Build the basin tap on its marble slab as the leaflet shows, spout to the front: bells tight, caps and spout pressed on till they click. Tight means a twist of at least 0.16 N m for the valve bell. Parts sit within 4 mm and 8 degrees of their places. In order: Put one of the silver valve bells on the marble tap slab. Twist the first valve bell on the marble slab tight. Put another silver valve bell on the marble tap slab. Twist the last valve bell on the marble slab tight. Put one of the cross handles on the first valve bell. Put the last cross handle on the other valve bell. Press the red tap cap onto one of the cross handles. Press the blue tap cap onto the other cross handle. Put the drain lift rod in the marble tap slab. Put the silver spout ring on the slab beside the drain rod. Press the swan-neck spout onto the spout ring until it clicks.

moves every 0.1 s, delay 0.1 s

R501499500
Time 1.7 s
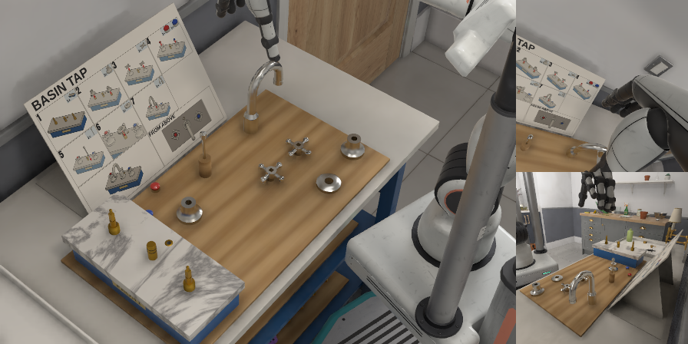C547 R496740571499600501441499581136t521485675i530648677m506649678r482650673l460647646e614695509

Ri499500500m500498500
Ri497500500m500473498r500485502l500497502
Ri494500500m501437479r501441491l502469509
Ri493500499m502424446r502417458l509424494
Rm503447440r503432425l510415454
Rm502479458r502470436l506448436
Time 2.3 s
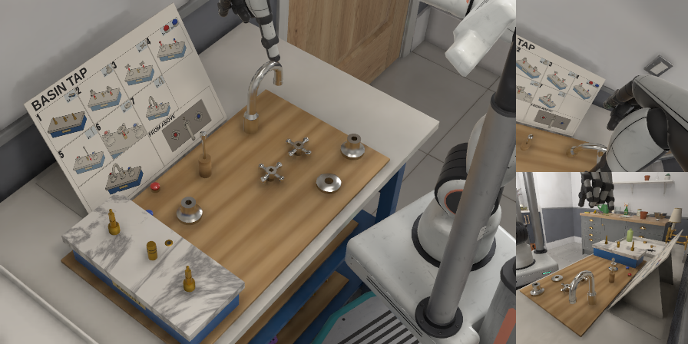C547 R496740570500600501441499581103t521484675i523645677m507572638r484572645l467586649e614695509

Rm501496485l501487452
Rm500499491r501500492l500500482
Ri500501500r501500497l501501492
R504502501500498500500t500506501i500496500l501501495
R508506501500496500500t500511501i500490500
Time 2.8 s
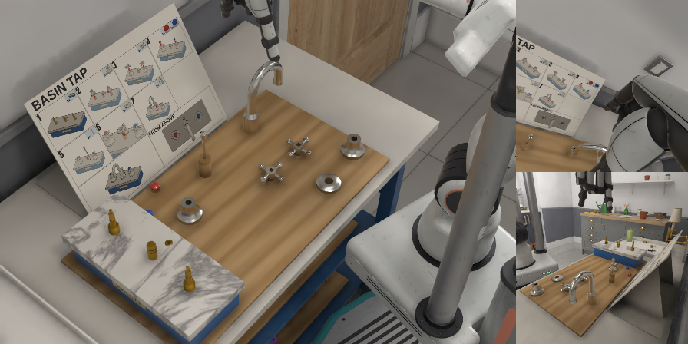C547 R496740570500600501441499581097t521485675i522643678m509562607r486557594l470554586e614695508

R513510501500493501500t500513501i500488500m500500499
R517514502500491501500t500513500i500489500
R522519503500488500500t500512500i500488500
R527524503499485500500t500512500i500488500
R531528503499482500500t500513500i500489500
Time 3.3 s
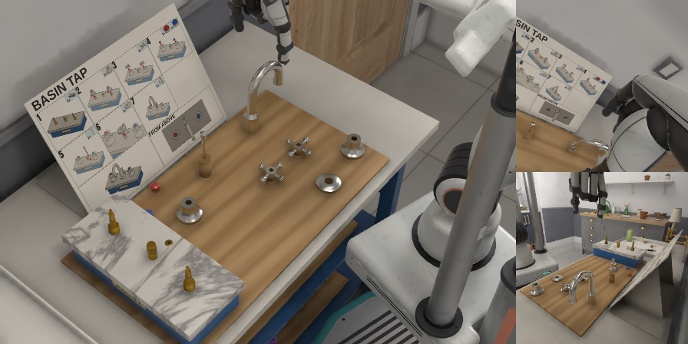C547 R504748571500600501428499569066t522505677i522623678m509562605r486557594l470555585e623698501

R534531503500481501500t500512500i500488500
R534532503500481501500t500511500i500488500
R533532503500481500500t500510500i500488500
R532532503499481499500t500510500i500488500
R532532503499481500500t499510500i499495500
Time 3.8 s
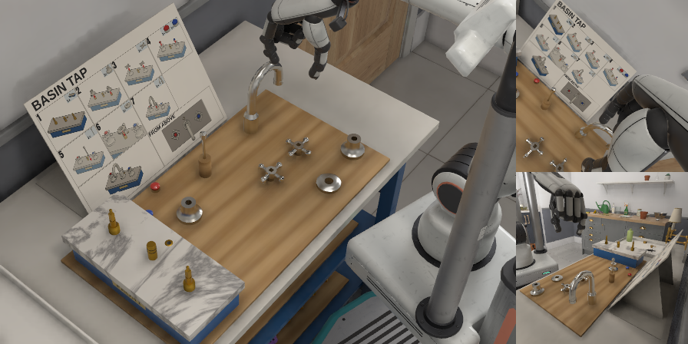C547 R522765573499600501408499539038t522523677i522605678m509562605r486557594l470555585e624701488

R532532504499481500500t500510500i499495500
R534535504500480499500t500502500i500494499
R534537504500480499500t501513497i502481496m500500497r500501497l500501497
R535538503499479499500t500502500i500499500m500500501r499500500l501500500
R535538503499479498500t501510499i501494499m500500499r500500499l501500499
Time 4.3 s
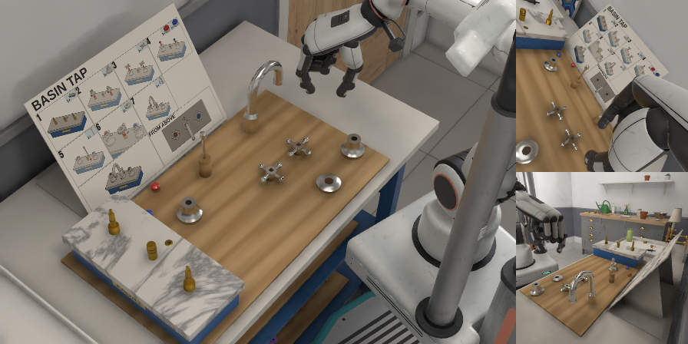C547 R539784575498600501400498503016t522538675i523589676m509562603r486557592l470556583e613699487

R532536503499481498500t499496502i498509502m500500502r500500502l500500502
R528534502499484498500t500497501i499506501l500500501
R520532502499488498500
R512531501499492498500
R506526500
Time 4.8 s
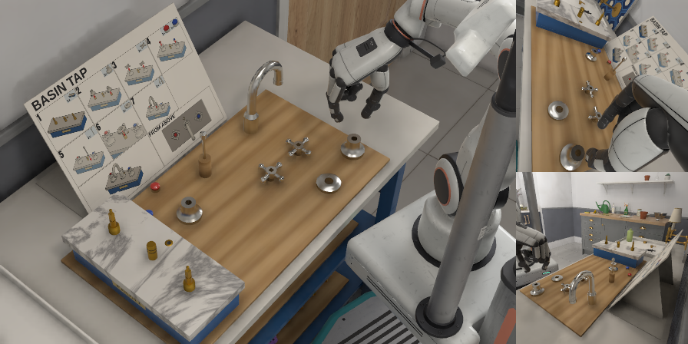C547 R553803576498600501403498474022t521535677i522597678m509562606r486557594l470555585e605695500

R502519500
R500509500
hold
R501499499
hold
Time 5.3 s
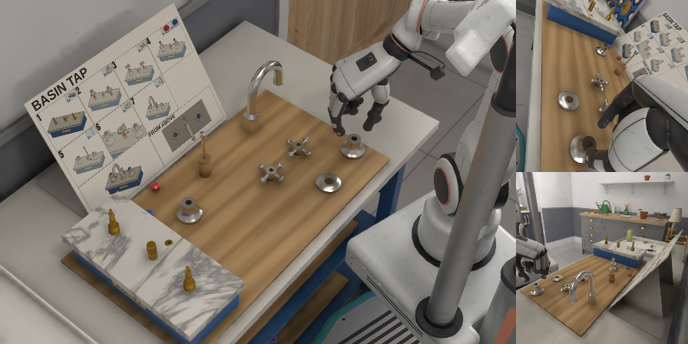C547 R554810576499600500404499473023t522535677i522598678m509562606r486557594l470555585e605695503

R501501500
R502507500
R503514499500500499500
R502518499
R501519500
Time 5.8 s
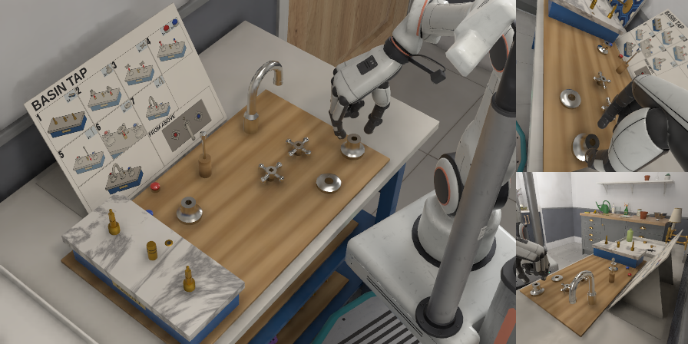C547 R555814576500600500404500473023t522535677i522598678m509562606r486557594l470555585e604695506

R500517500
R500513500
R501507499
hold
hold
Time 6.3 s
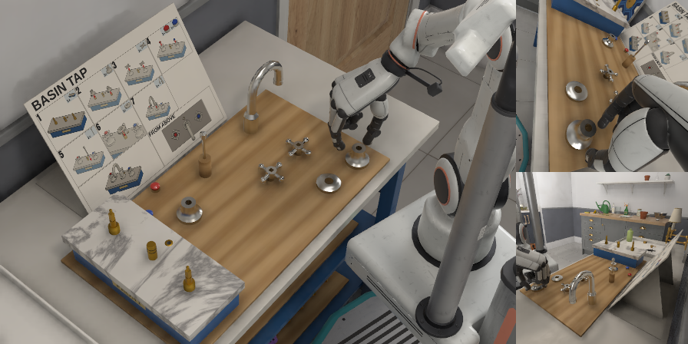C547 R555821576501600500404500473023t522535677i522598678m509562606r486557594l470555585e603695510

hold
R500494500
R500487500
R501480499500498500500
R502477497500496500500
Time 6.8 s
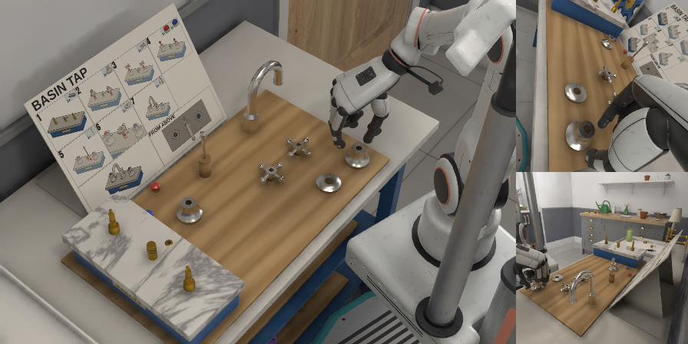C547 R555817576500600500404500472023t522535677i522598678m509562606r486557594l470555585e604695506

R504479492500491500500
R505484488500487500500
R505492488499486500500
R505499489499488500500
R504506492499491500500
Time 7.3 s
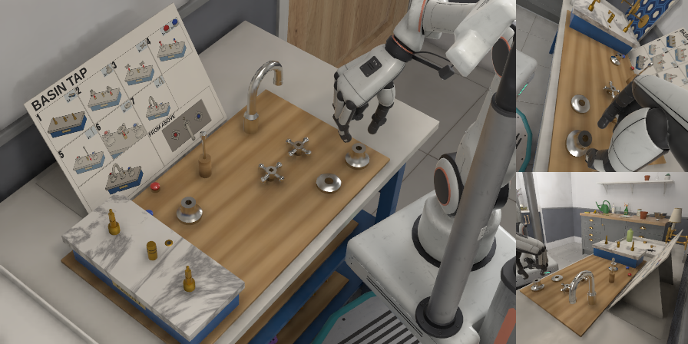C547 R557809571500600501411500455023t522535677i522598678m509562606r486557594l470555585e605695502

R503509495499495499500
R502507498499498499500
R501502499499499500500
R500500500
hold
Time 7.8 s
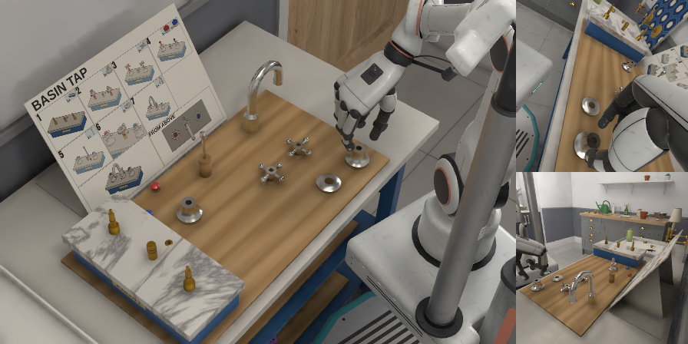C547 R558812569500600501414500448023t522535677i522598678m509562606r486557594l470555585e605695504

R500501500
R499505500
R498510500
R498514500
R499516499
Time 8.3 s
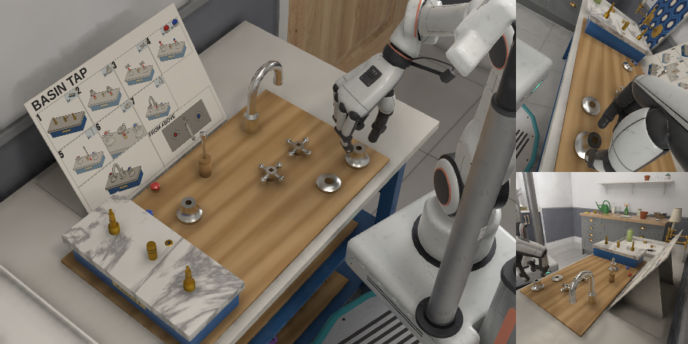C547 R557815569500600500414500448023t522535677i522598678m509562606r486557594l470555585e604695508

R501514500500500500500
R501510500
R500505500
hold
hold
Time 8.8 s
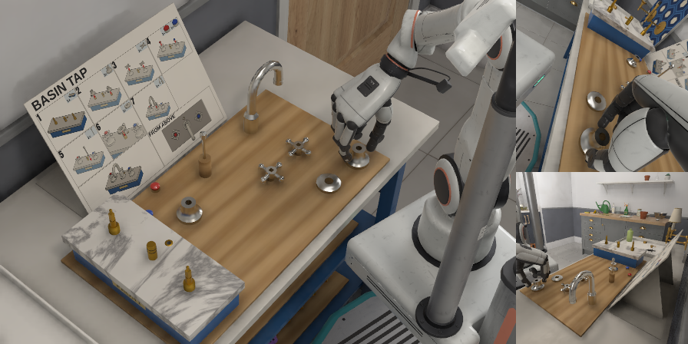C547 R557821569500600500414500448023t522535677i522598678m509562606r486557594l470555585e603694511

hold
Rt500507500i500495500
hold
Rt500507500i500494500
Rt500505500i500494500
Rt500505500i500494500
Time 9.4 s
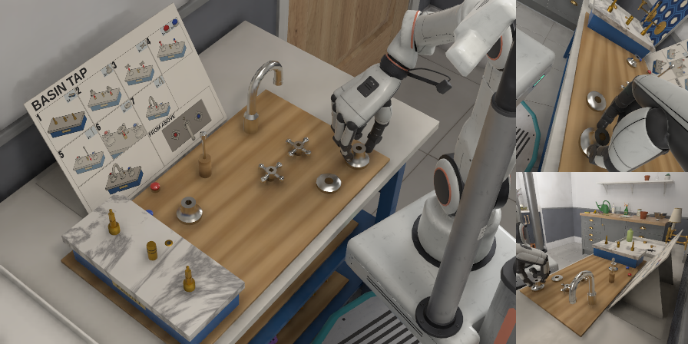C547 R557821569500600500414500448012t522543677i522591679m509562605r486557594l470555585e603694511

Rt500501499i500498499
Rt500505498i500494498m500500499r500500499l500500499
Rt500510497i501490497m500500496r500500496l501500496
Rt501515496i502487496m500499495
Ri502487496m500500495r500500496l501501496
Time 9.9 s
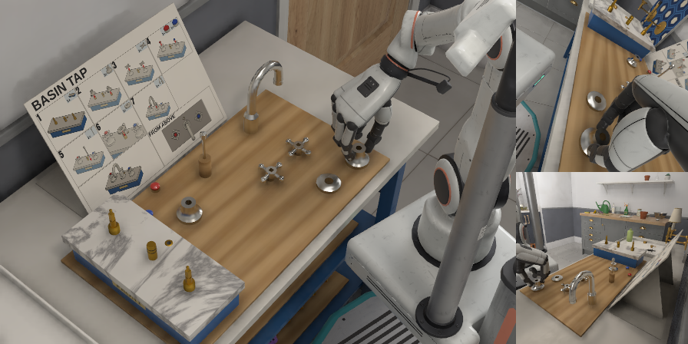C547 R557821569500600500414500448010t521544676i522589678m509562602r486557591l470556581e603694511

Rm500500495r500500496l501501496
Rt501514496m500500496r500500496
Rt501515496i501487496m500500496r500501496l500501497
Rm500500496r499501496l500501497
Rt502515496i502486496m500500496r499501496l500501497
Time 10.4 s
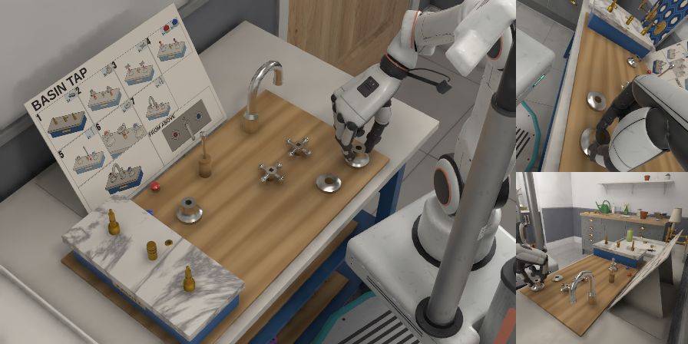C547 R557821569500600500414500448009t521544676i522589678m509562595r486558584l470557576e603694511

R500495499m500500496r499501496l500501497
R498488498m500501496
R493482492r500502498l500501498
R486479483500499500500m500502498
R478479474500498500500
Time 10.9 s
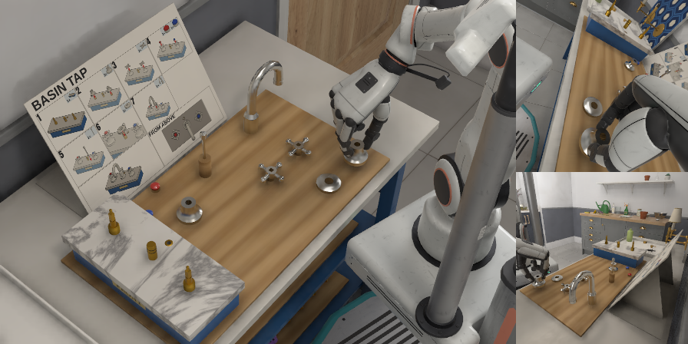C547 R554814565500600500415500448010t521544676i522589678m509563590r486559580l469559573e605695503

R472480467499497500500m500501499r499502499
R469480463499497500500
R467480462499498501500
R467481462499498502500
R467481461499497502500
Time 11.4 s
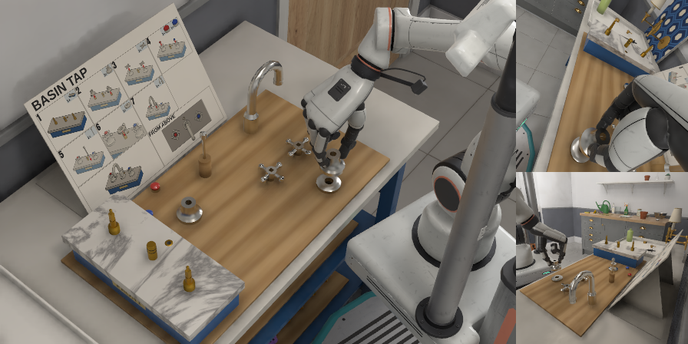C547 R537804546502600501417502444011t522544676i522589678m509564589r485561580l469559572e618698493

R467481461499497502500
R467482462499497502500
R466482461499497502500
R466483462498498502500
R467483462498498502500
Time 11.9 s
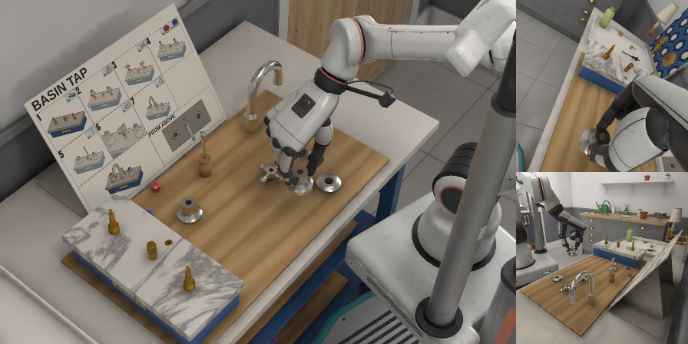C547 R519794524502600501421502439011t522544676i522589678m509564589r485561580l469559572e626699500

R466483461499497502500
R466484461499497502500
R465485461498497502500
R465485461498497502500
R465485460499497502500
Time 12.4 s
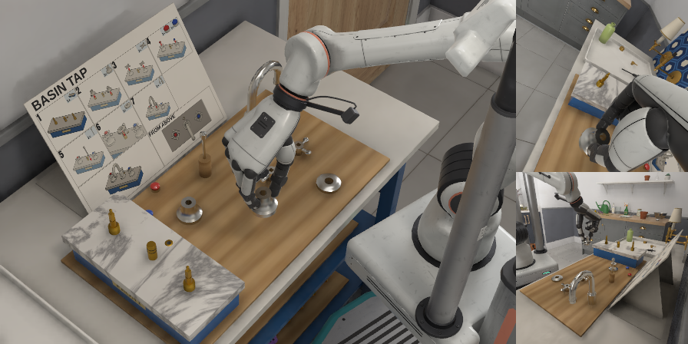C547 R500786503502600501424502435011t522544676i522589678m509564589r485561580l469559572e619696510

R466486460499498503500
R466487461498498503500
R465487461498497502500
R465488461499497501500
R468490463499497502500
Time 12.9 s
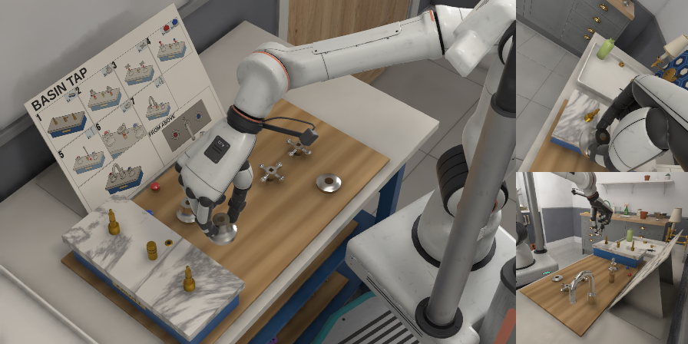C547 R482779481502600501428502431011t522544676i522589678m509564589r485561580l469559572e602694513

R472492468
R478498475498499502500
R485505484
R492508493499499501500
R497504498
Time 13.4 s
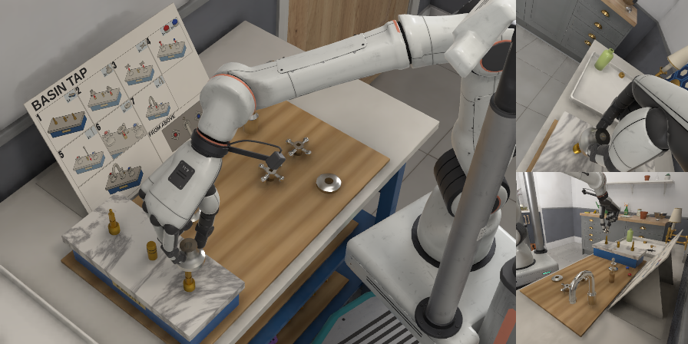C547 R471780469501600501430501429011t522544676i522589678m509564589r485561580l469559572e590695511

hold
hold
hold
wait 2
R501498501
hold
